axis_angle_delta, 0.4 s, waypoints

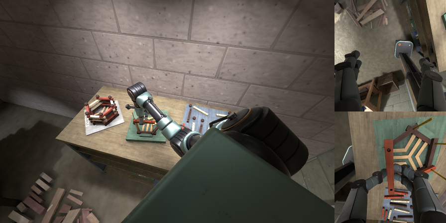R 534 -280 1042, 0 0 -100, 66 -75 0, 9, tips 0 -14 144, 12 13 146, -12 13 146. L 379 353 1442, 0 0 -100, 0 -100 0, 126, tips 0 75 145, 12 -74 147, -12 -74 147. Base. Head -45 50. Camera 108 -54 1683, 45 -45 -77, -71 -71 0

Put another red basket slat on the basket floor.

right position: -0.1 0.2 -0.8; gripper: 0.0; thumb: 0.0 2.3 -1.1; index: 0.0 -2.0 -0.9; middle: 0.0 -2.0 -0.9
left rotation: 0.68 0.73 -0.02 0.1
base: 0.0 0.0 0.0
head: 0.1 -0.1
